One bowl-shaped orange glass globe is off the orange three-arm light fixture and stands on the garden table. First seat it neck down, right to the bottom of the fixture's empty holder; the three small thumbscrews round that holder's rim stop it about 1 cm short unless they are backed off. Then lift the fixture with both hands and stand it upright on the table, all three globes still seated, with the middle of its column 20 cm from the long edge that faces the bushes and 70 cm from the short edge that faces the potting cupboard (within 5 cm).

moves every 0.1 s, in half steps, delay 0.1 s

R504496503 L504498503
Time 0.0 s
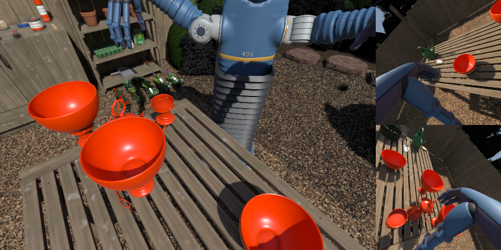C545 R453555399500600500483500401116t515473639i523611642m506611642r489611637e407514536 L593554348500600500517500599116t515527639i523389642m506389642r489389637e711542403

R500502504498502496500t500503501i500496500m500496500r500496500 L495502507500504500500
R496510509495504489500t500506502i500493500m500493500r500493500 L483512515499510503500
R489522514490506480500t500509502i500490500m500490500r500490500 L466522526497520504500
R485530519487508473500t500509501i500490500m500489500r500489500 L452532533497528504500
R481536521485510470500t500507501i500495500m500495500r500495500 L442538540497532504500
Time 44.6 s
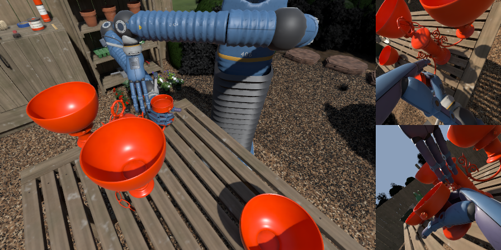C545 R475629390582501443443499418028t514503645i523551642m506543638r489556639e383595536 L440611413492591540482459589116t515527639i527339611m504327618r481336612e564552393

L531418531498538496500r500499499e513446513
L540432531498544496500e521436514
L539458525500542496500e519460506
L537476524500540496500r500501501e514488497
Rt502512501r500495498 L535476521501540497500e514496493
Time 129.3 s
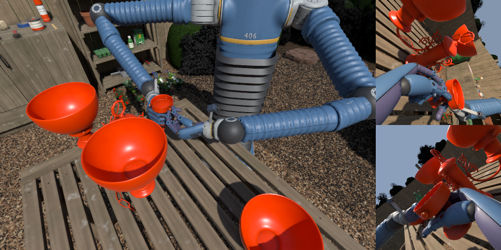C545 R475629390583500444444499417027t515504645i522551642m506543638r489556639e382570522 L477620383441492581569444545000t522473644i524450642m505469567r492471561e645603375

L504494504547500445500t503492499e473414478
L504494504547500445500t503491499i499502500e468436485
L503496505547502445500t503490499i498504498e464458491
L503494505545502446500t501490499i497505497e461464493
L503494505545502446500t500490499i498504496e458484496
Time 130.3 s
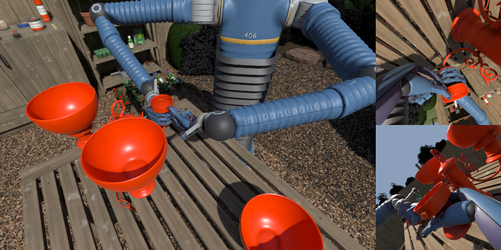C545 R475629390583500444444499417027t515504645i522551642m506543638r489556639e382570522 L478618383431488571490404475000t520471644i523451641m505469567r492471561e633587372

L501492506547502447500e445544512
L501492506547502450500e446548513
L501494506538502461500e454538512
L501496506529502472500
L500496504517502485500
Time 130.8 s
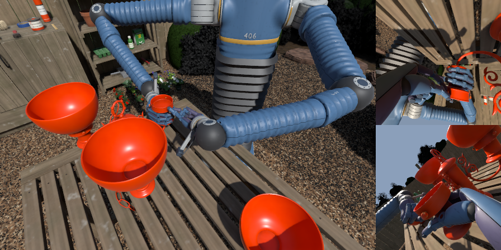C545 R475629390583500444444499417027t515504645i522551642m506543638r489556639e382571522 L478617383426492567453433442000t519470644i524451640m505469567r492471561e622597374

L500498504506502495500
hold
hold
Lt509513500i499491499
Lt513520500i498491500
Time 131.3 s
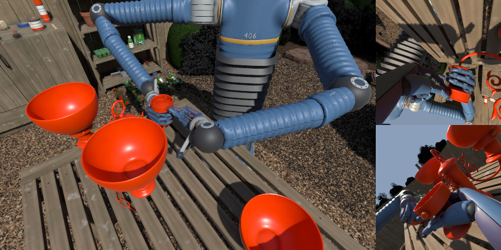C545 R475629390583500444444499417027t515504645i522551642m506543638r489556639e382571522 L478617383426493567451436440000t520471644i524450640m505469567r492471561e621596374

Lt515526498i498491499
L502494504t503509500i500491501
Lt494494501i501495502
Lt491487501
Lt494489500i501501502
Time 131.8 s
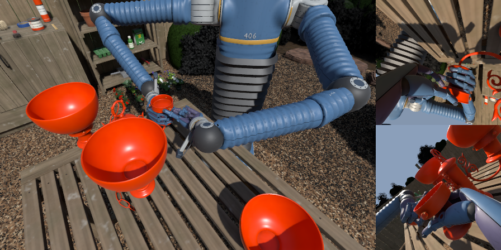C545 R475629390583500444444499417027t515504645i522551642m506543638r489556639e382570522 L477617384427493568451436440015t526484645i523438641m505469567r492471561e621597374

Lt497494500i500501501
hold
hold
L503496501487500515500
L502496499471500532500
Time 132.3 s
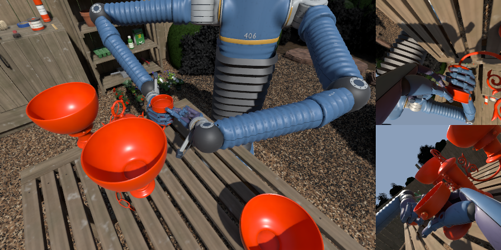C545 R475629390583500444444499417027t515504645i522551642m506543638r489556639e382570522 L477617384427492568454433442009t523478645i523438642m505469567r492471561e622597374

L504498498453500553500
L504502500440500568500
L504504500434500573500e553536507
L504506498434498573500
L502504499433498576500
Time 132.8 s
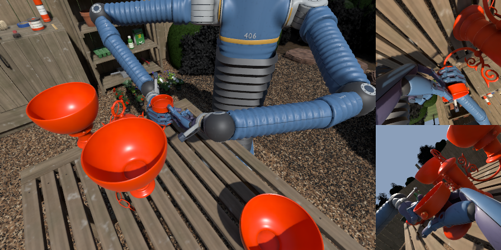C545 R475629390583500444444499417027t515504645i522551642m506543638r489556639e382570522 L478618383433488574504401488009t523478645i523438642m505469567r492471561e634605375

L500504500433500576500e539574525
L499502498433500576500
L496502497433498576500
L496502497436498577500e508610552
L496500497436500577500
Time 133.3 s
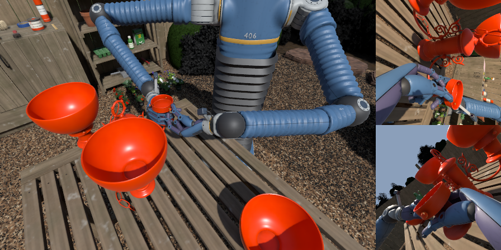C545 R475629390583500444444499417027t515504645i522551642m506543638r489556639e382570522 L477619383441493581564435541009t523478645i523438642m505469567r492471561e642627384

L496498497436500574500
L496500497438498573500
L496496497438498573500
L497496499440500572500
L497494499440500572500e400592595
